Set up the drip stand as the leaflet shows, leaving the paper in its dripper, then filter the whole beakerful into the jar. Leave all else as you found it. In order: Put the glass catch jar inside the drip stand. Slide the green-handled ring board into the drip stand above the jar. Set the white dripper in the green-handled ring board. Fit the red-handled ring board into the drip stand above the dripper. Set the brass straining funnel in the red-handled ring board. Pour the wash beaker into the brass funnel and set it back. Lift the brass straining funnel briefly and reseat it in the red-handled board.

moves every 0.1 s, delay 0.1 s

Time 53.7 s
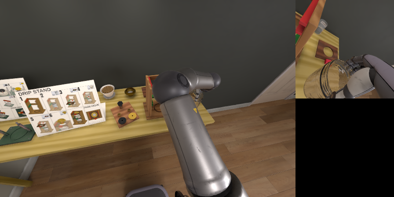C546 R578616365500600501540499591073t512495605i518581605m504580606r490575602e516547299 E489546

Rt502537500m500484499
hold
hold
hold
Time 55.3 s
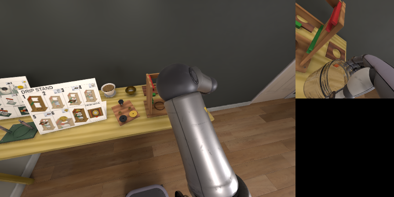C546 R570620362500600500526500596073t513495605i518581605m503580606r490575602e518540295 E489546

R457519488500476500500e506491495
R456520490500476501500
R456520494500477501500e498502502
R456520496500477501500t500535500r500497500e503503503
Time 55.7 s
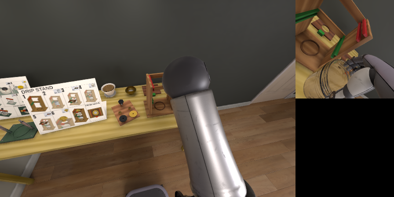C546 R557627358500600500501500600073t513495605i518581605m503580606r490575602e520536293 E489546

R457519501500477500500e504505505
R460518506501479500500
R464517513501481500500
R468515520500485501500
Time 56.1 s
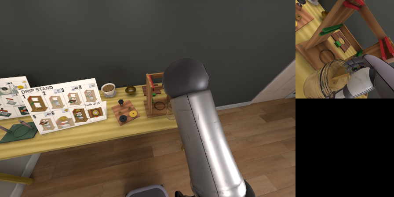C546 R545633358499600500479500598073t513495605i517581605m503580606r489575602e521537294 E489546

R474513528500489501500
R480510534500493500500
R485507539t499535500r501498500
R488505540
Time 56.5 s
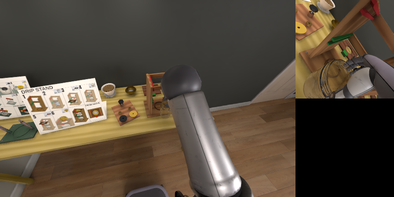C546 R534639366499600500462500593073t513495605i517581605m503580606r489575602e521544298 E489546

R491504537
R493503531
R494501522i498475500r501497500
R496500515
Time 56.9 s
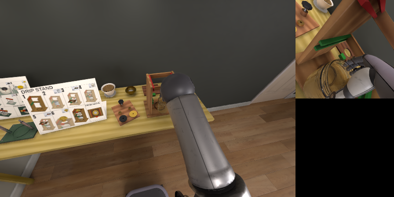C546 R531641379499600500461500592073t513495605i517581605m503580606r489575602e522552303 E489546

hold
hold
R499498500
hold
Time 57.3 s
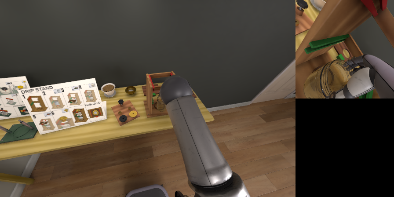C546 R530642383499600500461500592073t513495605i517581605m503580606r489575602e522556304 E489546

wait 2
R499498502
R498499505
R496500512501500500500
R495501517
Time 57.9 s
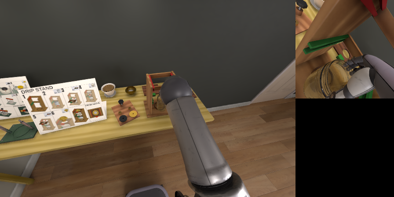C546 R530642384499600500461499592073t513495605i517581605m503580606r489575602e522556305 E489546

R494502521
R494503520501500499500
R495505516
R497506510
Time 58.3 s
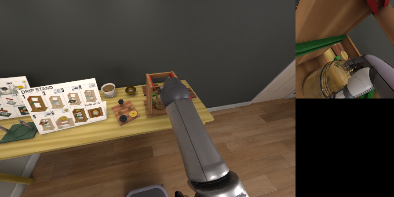C546 R529643390499600501461499592073t513495605i517581605m503580606r489575602e523563307 E489546

R498507505501500500500
R499506501t498535500m502484499
R499505500
hold
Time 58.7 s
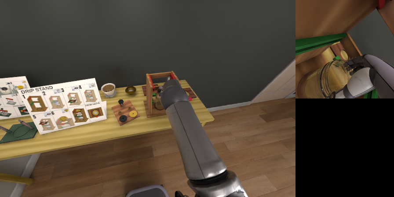C546 R528645393500600501461499592073t512495605i517581605m503580606r489575602e524567308 E489546

hold
R499500498
hold
Rt501536501i499476500r501496501
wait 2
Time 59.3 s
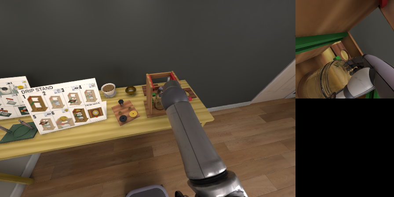C546 R528646393500600502461498592073t511495604i517581605m503580606r489575603e524568308 E489546

R499501499t500518502i499488501m501492500r500498500
Rt500501500i499500500m499500500r500500499
Rt500499500i500502500m500501500r500502499
Rt500498500i500503500m500503500r500503500
Rt500498499i500502500m500504500r500505500
Rt501496498i500508498m500510499r500512500
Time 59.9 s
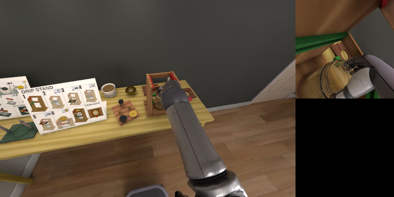C546 R528647393500600502461498592078t511491604i518583605m503581606r489576602e524568309 E489546

Rt502493497i500509497m500510498r500515498
Rt501495498i500508497r500511498
Rt501498500i500502499r500506498
hold
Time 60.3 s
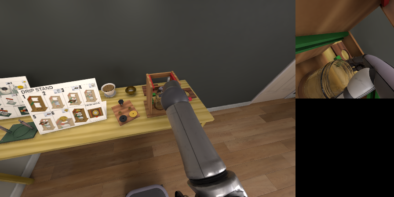C546 R528647393500600502461498592081t512486602i518592603m503591605r489589602e524568308 E489546

R499497499t500501500
R499496499
R499491499t500501500
R500486499
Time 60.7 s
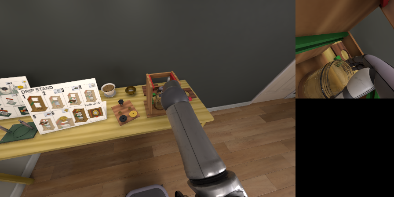C546 R528647393500600502461498592081t513486602i518592603m503593604r489593600e524568308 E489546

R500480496
R501475490
R503473480
R506475467
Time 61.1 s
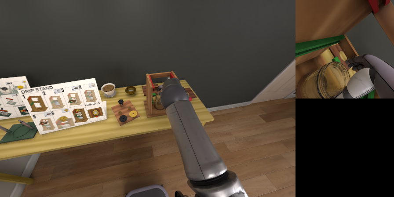C546 R528642392500600502461498592081t512486602i518592603m503593604r489593600e523564307 E489546

R508480454
R510485443
R512485439500501500500
R513481441500502500500
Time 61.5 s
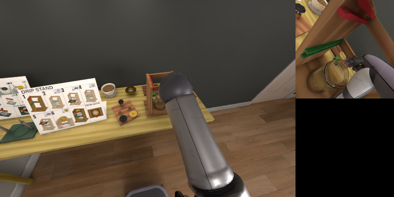C546 R531635380499600502461498592081t512486602i518592603m503593604r489593600e520550302 E489546

R513471450500504500500e499457469
R514460461499507500500e506456467
R515450470499510500500t500508503i500491503m500491501r501492502e506458464
R516443476499512501500t500512503i500487503m500487501r501489502e506459460
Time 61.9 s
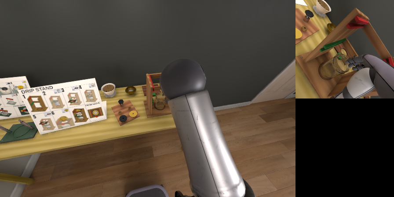C546 R534629365500600503464497593081t512486602i518592603m503593604r489593600e520535292 E489546

R517439477500513501500i500489502e502464457
R518438477500514501500t500507501r500494500e493471456
R517441477500515501500t500502501i500497501m500499501r500497500e489477457
R516447477500514501500t500492499i500499500m500499500e490481461
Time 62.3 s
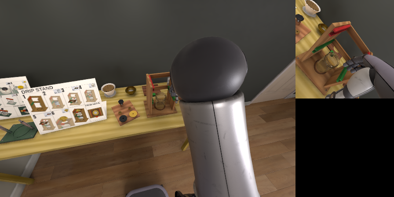C546 R540609356499600503478497597070t513498605i518580605m503581605r490582602e521523279 E489546

R513457480500512501500t500500499e491487468
R509469485500508500500t500511501i500495500m500497500e491492477
R506481490500506500500t501528501i500488501m500493500
Rt500503500i500499500m500499500
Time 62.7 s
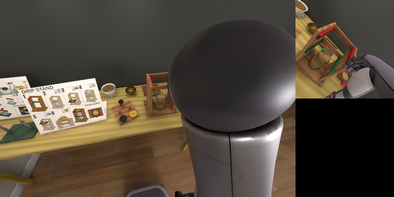C546 R545595351498600503491497600071t513496605i518579606m503580605r490581602e518518268 E489546

Rt500493499i500505499m500502500
hold
hold
hold
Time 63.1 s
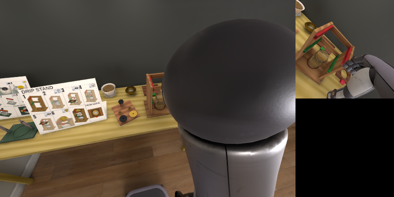C546 R546591349498600503495497600064t513502605i518578605m503579605r490581602e516518266 E489546

hold
R499499500
Re505498499
Re512494497
Re518492495
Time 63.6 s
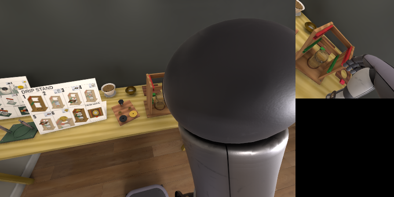C546 R546591349498600503494497600068t513499605i518579605m503579605r490581602e516518266 E489546

hold
hold
hold
hold
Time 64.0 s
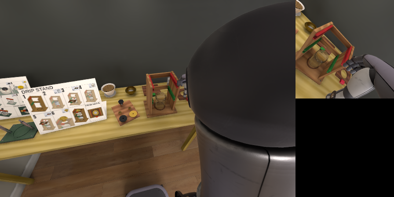C546 R546591349498600503494497600068t513499605i518579605m503579605r490581602e521516265 E489546

hold
hold
B501501500
B505504500
B511509500
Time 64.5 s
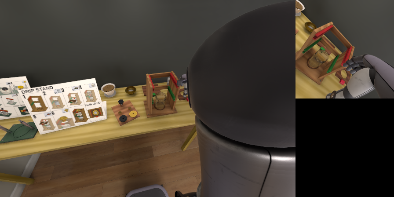C546 R546591349498600503494497600068t513499605i518579605m503579605r490581602e521516265 E489546

B519515500
B526521500
B533527500
B539532500
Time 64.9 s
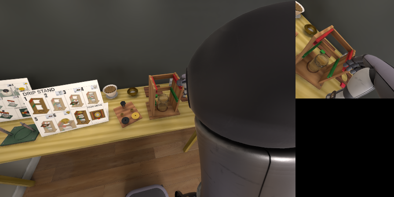C546 R545591349498600503494497600068t513499605i518579605m503579605r490581602e520516265 E489546

B544536500
B548540500
B551543500
B554545501
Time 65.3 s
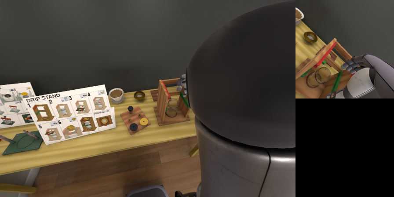C546 R546591349498600503494497600068t513499605i518579605m503579605r490581602e520516265 E489546

B556546501
B557546500
B557546500
B556545500
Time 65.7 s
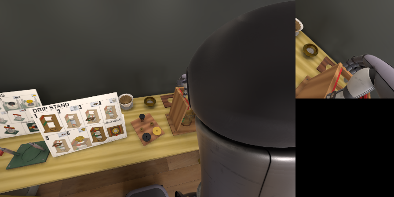C546 R546591349498600503494497600068t513499605i518579605m503579605r490581602e521516265 E489546

B553544500
B549541500
B545537501
B541533501
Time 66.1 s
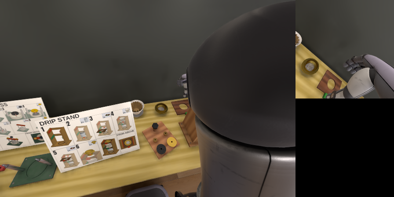C546 R546591349498600503494497600068t513499605i518579605m503579605r490581602e521516264 E489546

B535529500
B529524500
B522518500
B515512500
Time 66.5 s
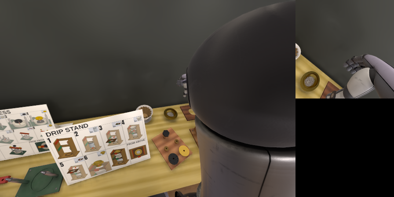C546 R546592349499600503494497600068t513499605i518579605m503579605r490581602e521516264 E489546

hold
hold
hold
hold
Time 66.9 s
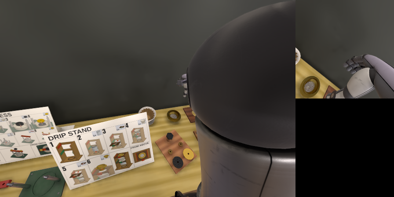C546 R546591349499600503494497600068t513499605i518579605m503579605r490581602e521516264 E489546

hold
hold
hold
hold
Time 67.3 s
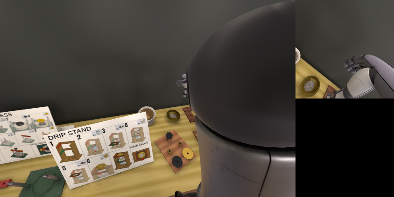C546 R546591349498600503494497600068t513499605i518579605m503579605r490581602e521516265 E489546

R501503500500502500500
R504508502500505500500
R508517505500510501500
R513525508501514501500
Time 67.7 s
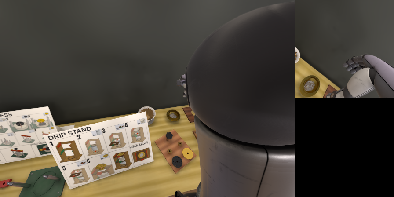C546 R546592349498600503496497600068t513499605i518579605m503579605r490581602e521516266 E489546

R518534511501519501500
R521540513501523501500
R523543514500525501500e510515533
R523544514500526502500e513517534
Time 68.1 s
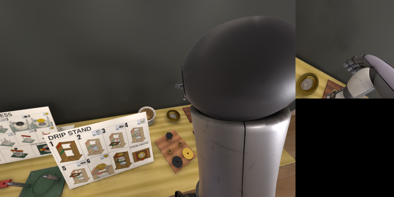C546 R551602353498600504515496599068t513499605i518579605m503579605r490581602e522519272 E489546

R524544514501525502500e515519534
R524545514501525502500e515522535
R524544514501526501500e514525535
R523544514501526501500e515528534
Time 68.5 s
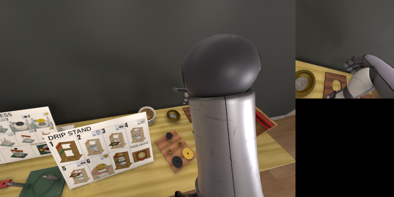C546 R559616357496600505542497591068t513499605i518579605m503579605r490581602e526525283 E489546

R523543515501526501500e525528532
R524543515501525501500e528530530
R524543514501525502500e529533529
R524544513501525502500e524537528
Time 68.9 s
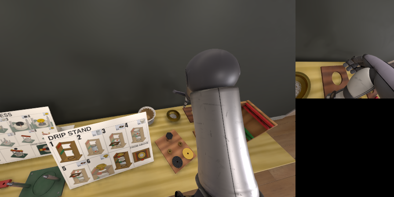C546 R566629362497600507563497577068t513499605i518579605m503579605r490580602e534534294 E489546

R523544514501526502500e523540527
R523544514501526501500e522544525
R523543514501526501500
R524543514501525501500
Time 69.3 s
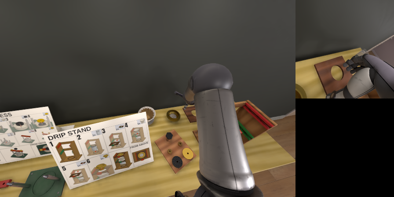C546 R575645367497600509584498554068t513499605i518579605m503579605r490580602e542546303 E489546

R523540512501523502500
R520536511501521502500
R515527508501516501500
R510518506500511500500
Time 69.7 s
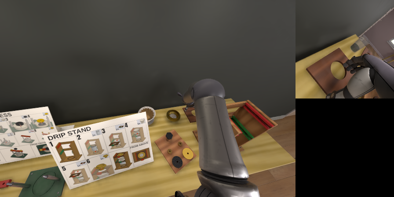C546 R582659371497599510596500529068t513499605i518579605m503579605r490580602e548562308 E489546

R505509502500506500500
hold
hold
R500499500
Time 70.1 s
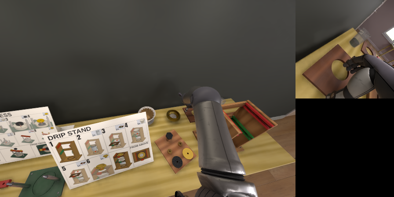C546 R585664373498599510598500520068t513499605i518579605m503579605r490580602e550569309 E489546

hold
hold
hold
R499501499
